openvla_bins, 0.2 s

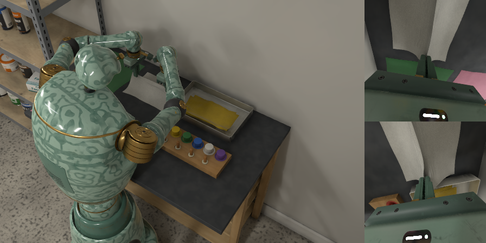R -66 -153 1926, 0 67 74, 58 -61 54, 3. L -227 -237 2002, 0 67 74, -58 60 -54, 2. Base. Camera 1413, 0 -66 -75

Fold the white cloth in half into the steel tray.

128 114 113 128 128 128 12 127 113 112 128 128 128 0 128 128 128
